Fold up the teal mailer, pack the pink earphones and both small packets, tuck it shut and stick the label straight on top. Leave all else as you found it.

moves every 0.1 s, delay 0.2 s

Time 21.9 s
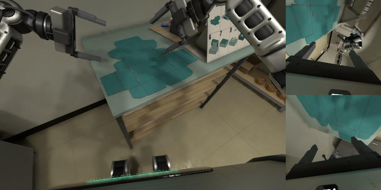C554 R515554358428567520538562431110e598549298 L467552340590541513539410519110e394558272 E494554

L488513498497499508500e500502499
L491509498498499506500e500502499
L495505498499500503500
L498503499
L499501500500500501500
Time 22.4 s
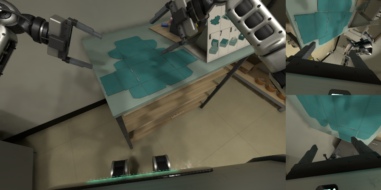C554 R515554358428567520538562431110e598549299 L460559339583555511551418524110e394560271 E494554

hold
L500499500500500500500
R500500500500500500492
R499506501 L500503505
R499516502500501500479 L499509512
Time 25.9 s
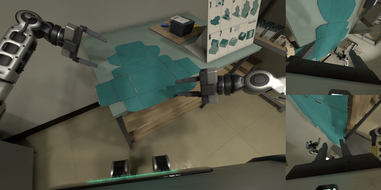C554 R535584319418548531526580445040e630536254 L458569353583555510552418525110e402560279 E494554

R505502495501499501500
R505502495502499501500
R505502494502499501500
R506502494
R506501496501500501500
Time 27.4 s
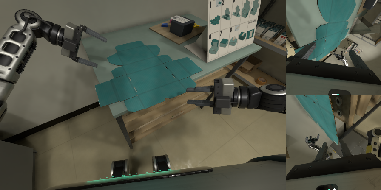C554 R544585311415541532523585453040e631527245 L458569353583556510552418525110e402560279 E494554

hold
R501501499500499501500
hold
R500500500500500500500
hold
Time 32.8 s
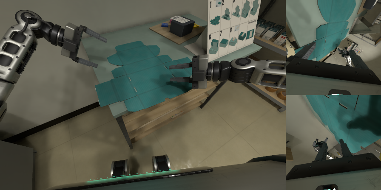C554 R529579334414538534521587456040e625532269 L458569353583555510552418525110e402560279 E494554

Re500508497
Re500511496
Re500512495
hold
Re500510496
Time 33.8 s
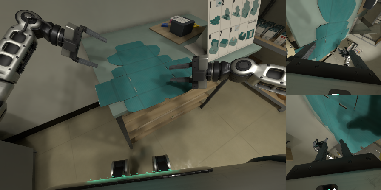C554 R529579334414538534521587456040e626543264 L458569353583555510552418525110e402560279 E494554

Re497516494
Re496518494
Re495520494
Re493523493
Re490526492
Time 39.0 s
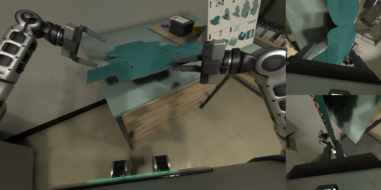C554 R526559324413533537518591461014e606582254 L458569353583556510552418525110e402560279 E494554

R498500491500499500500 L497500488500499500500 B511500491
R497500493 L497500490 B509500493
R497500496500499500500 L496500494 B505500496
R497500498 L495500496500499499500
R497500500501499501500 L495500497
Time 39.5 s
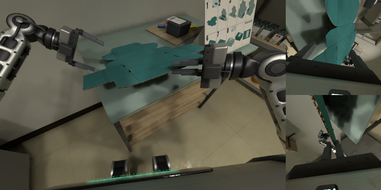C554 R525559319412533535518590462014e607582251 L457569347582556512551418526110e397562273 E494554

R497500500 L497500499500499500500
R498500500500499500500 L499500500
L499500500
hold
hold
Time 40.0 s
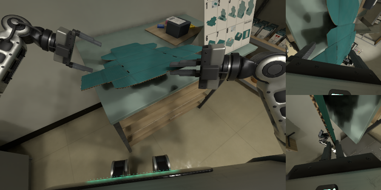C554 R523559319411532534518591463014e606583252 L455569346582555513551418527110e396562272 E494554

R500500500 L502501505500501496500
L504503512500503491500
L507505519499505486500
L509506524499506483500
L511507524499506482500
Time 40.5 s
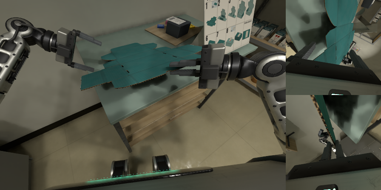C554 R523559319411532534518591463014e606583252 L455570348586550511546415526110e398563274 E494554

L513506521499505482500
L516506514499503488500
L518506508500501495500
L521506504
L524506502
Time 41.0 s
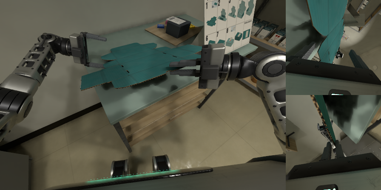C554 R523559319412532534518591463014e606582252 L462573359598521501520405524110e415562287 E494554

L524506500
L519504500
L511503500
L504501501500500500460
L500499501501500500460
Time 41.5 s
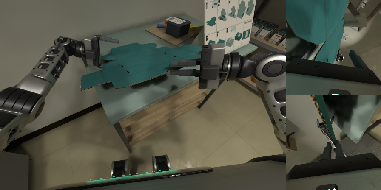C554 R523559319411532534518591463014e606582252 L474576361598520501519405524110e420565288 E494554

L500498501503500501460
L500499500505500501460
L500499500505500501460
L500498500503500501463
L500498500502500501500
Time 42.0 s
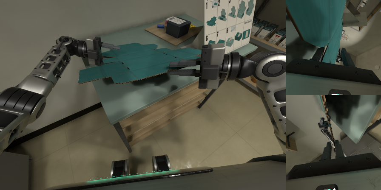C554 R523559319411532534518591463014e606582252 L475576361598521502520404520037e420565288 E494554

hold
hold
R500501504501499500500 L500498500509500503500
R500503508500498499500 L499494500517500506500
R497504510494499495500 L498493500520502507500
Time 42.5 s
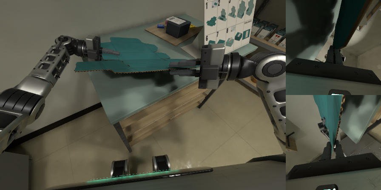C554 R523559319411532534518591462015e606583252 L475575361598521502520404517002e419565287 E494554

R492506511487501491500 L499495500522505506500
R487510509482504488500 L499497499525507504500
R483513505479507486500 L499499497526509502500
R479516499481510488500 L497504497526511502500
R477518493484513490500 L493508498527513502500
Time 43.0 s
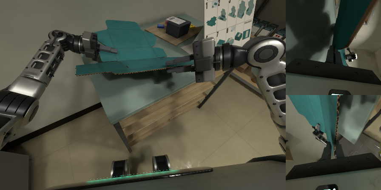C554 R521562323417548528529580448015e607577265 L473573362595529509530407479002e416565285 E494554

R473522488486514493497 L492509497528515501500
R470525487487515494500 L492511496528515501500
R468526488487514495500 L492511495528514502500
R469525491486512497500 L493512494528513502500
R474523495485510498500 L494512493526510502500
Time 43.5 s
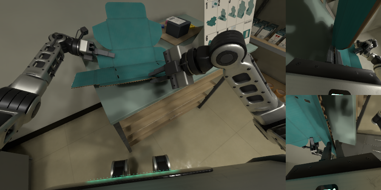C554 R507573319434569528524555420014e596578279 L469577361595530502522432430002e418564288 E494554

R480520498485507497500 L496512492525507502500
R486515501485504497503 L497510491524505502500
R491511504484503497500 L498508491522504502500e493517483
R503497499504499501496 L501498502494499499500e503496505
R506493498511498502500
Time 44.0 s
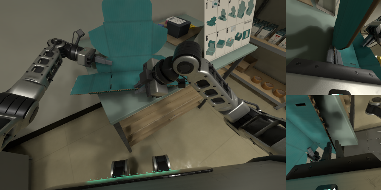C554 R495584316443580519511530405017e581583285 L465584357594535503512475404002e415567284 E494554

hold
hold
hold
R498504502493501499500 L500502496510502502500
R496508504486502498500 L499504493519503503500
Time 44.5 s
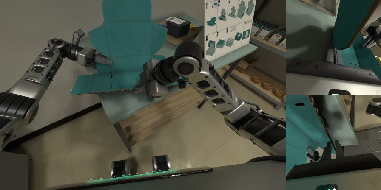C554 R496583316442579522511534407014e582583284 L466584358594534502513469406002e416566285 E494554

R496506506484502497500 L499505491520503502500
R497500507486501497507 L500504491517502502500
R495494515491500498500 L500503494510502503500
R491492523497500499516
R487492527502500500500
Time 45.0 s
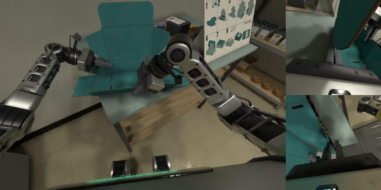C554 R494585318446584505510513401014e576581289 L465585355593535510511498401002e411572278 E494554

R485494528505500501522
R483498529508501502500 L502502498
R482504527510501502500
R485512524511500502500
R491517519510500501500
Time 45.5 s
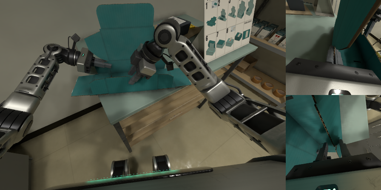C554 R488582332446584507511515402037e568576296 L465585355593535511511502401002e411572277 E494554

R496513511507501501500
hold
hold
hold
hold
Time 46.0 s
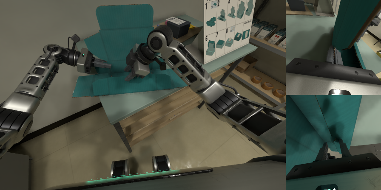C554 R483585339444581517511528405037e567577296 L464585355593535512511503401002e411573277 E494554

R498510505
hold
hold
hold
hold
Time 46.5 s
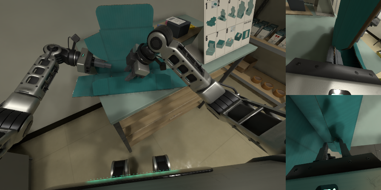C554 R483586339444581517511528405037e567577296 L464585355593535512511503401002e411572277 E494554

hold
hold
hold
hold
hold
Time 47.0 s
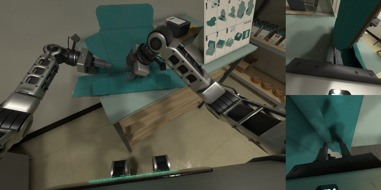C554 R483586339445581518510528405037e567577296 L464585355593535511511503401002e411572277 E494554

hold
hold
hold
R498507503
hold
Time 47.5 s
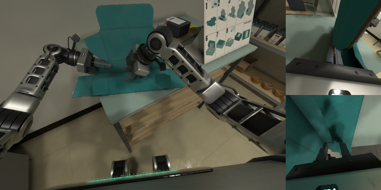C554 R483586339445581518510528405037e567577296 L464585355593535511511503401002e411572277 E494554

hold
hold
hold
hold
hold
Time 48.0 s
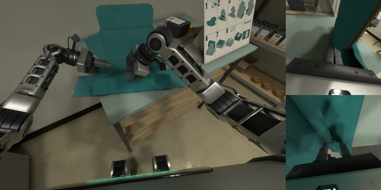C554 R483586339445581518510528405037e567577296 L464585355593535511511502401002e411572277 E494554

R499505501501500500504
R502499496499500501500
R507491489497500501500
R512480482496500502500
R516473478495500502500
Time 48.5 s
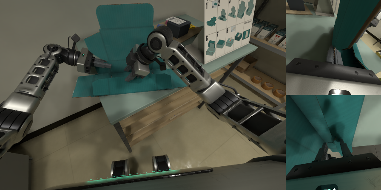C554 R484586339444581517510527404041e567577295 L465585355593535511511501401002e411572277 E494554

R520472475495500502500e515495501
R525474474494499503510
R533484473493499503500
R540494472492499503508
R544499472492499503500
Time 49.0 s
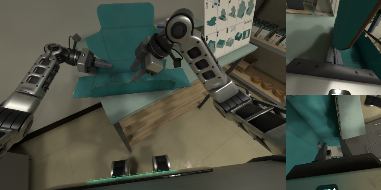C554 R493572327441580510510519402051e574576295 L465585354593535510510500401002e411572277 E494554

R545502473493499502505e548497473
R544506474494499501500e550493468
R541508476495499501500
R531507481496499501500
R521505487
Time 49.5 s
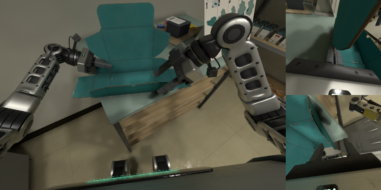C554 R516572313437578500509507401064e596576281 L465585354593535510510500401002e411572277 E494554

R512503492
R505502496499499500505
hold
R500500500499500500497
hold
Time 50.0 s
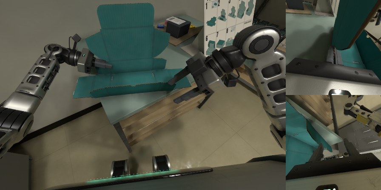C554 R527574307436577496510504401069e605576271 L465585354593535510510500401002e411572277 E494554

hold
hold
hold
R504509501 L500502500500500501500
R508519502501499500500
R511530504
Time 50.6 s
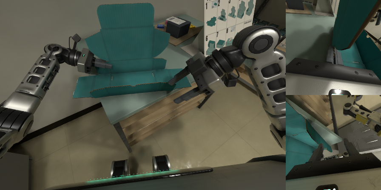C554 R527575307436576495510503401066e605576271 L465585354593535510510500401002e411572277 E494554

R512535508500499500500
R508526516500499500500
R504513524
R500504529
R496502530
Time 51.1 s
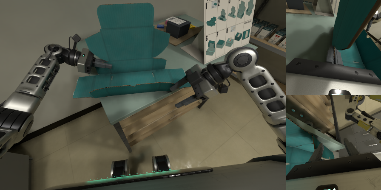C554 R532589312436576495512503401066e607578263 L465585354593535510511500401002e411572277 E494554

R488501527
R481499522
R474497514
R471496507501500500503 L500502500
R470495501501500500503
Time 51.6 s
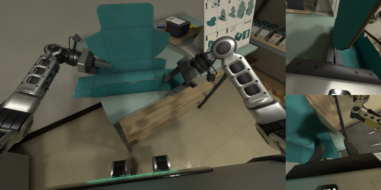C554 R526589326436577494512503401066e599579275 L465585354593535510511500401002e411572277 E494554

R472496497500500500489
R476497499
R481498503500500500460
R489499503500500500460
R496500501500500501485
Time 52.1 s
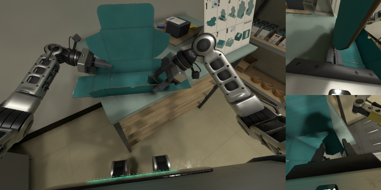C554 R511587327436577495513503401042e589580283 L465585354593535510510500401002e411572277 E494554

hold
hold
R499500501501500500497
hold
L502502500500501500500
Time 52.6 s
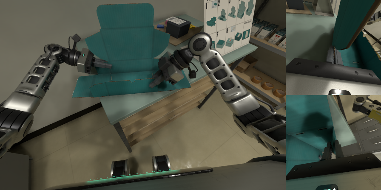C554 R509587327436577494513503401011e587580284 L465585355593535510511500401002e411572277 E494554

R499500502500500500506
R499500504
R499500506501500501529
R500499508501500501500
R504500507
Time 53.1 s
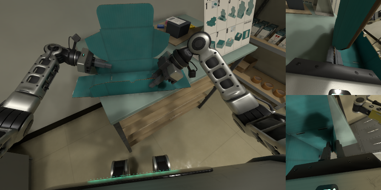C554 R509587328436577494513503401032e587580285 L465585355593535510510500401002e411572277 E494554

R512499505
R521498504
R531497504
R537497505
R535498508504498501500
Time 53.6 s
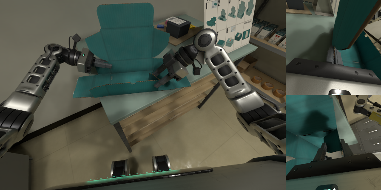C554 R515586331436576495513504401046e589579284 L465585355593535510510500401002e411572277 E494554

R528499512509494501496
R520501517516489502500
R513501521522485503487
R510501522525484504500
R509500523525484504488
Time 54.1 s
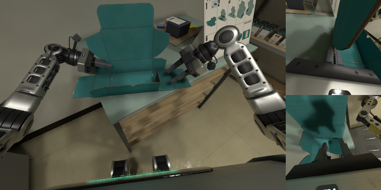C554 R531585337434575501524523406030e598576280 L465585355593535510510500401002e411572277 E494554

R510501522525484504500
R509502523526483504490
R505503528526484502500
R500503534526485499495
R496504538526486497500
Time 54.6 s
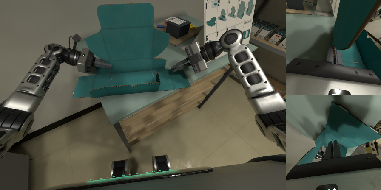C554 R536586350426566513546564439005e599576279 L465585355593535510510500401002e411572278 E494554

R492504539525488497500
R484504528517492497500
R478503511509497498500
R483501491504499499500
R490500476
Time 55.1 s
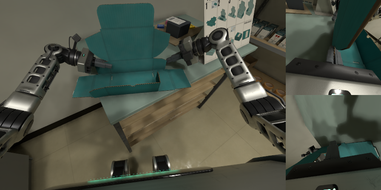C554 R531588368425562523558579479000e590575288 L465585355593535510510500401002e411572277 E494554

R493499472502501499500
R491499473503502499500
R487498476503502499500
R480497479503501498500
R476497485504502497500
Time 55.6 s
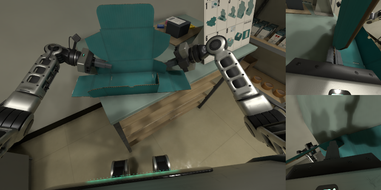C554 R525588355427562528560578483000e593579280 L465585354593535509509500400002e411572278 E494554

R474496491504503497500
R473495498505503496500
R474494504505502496500
R477495509505502497500
R482497511504502497500
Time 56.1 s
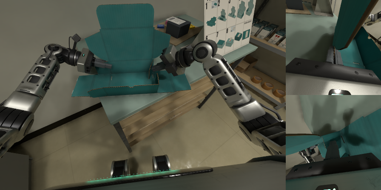C554 R512586350433564537564575486000e590582279 L465585354593535509509500400002e411572278 E494554

R490499508 L501502500
R498500502501501500500
R508500495
R517500489500500500500
R526499486
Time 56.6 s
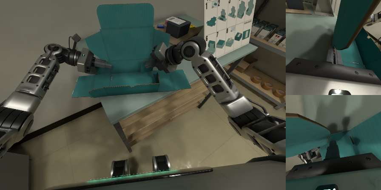C554 R506584353436564542566574488000e584582283 L465585354593535509510500401002e411572277 E494554

R531498484
R535494484e527496479
R537490486
R531491490
R521494493
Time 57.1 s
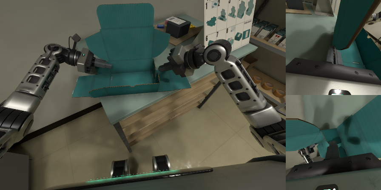C554 R522582345436564542566574488000e596581274 L465585354593535509510500400002e411572277 E494554

R511498496
R505500498
hold
hold
hold
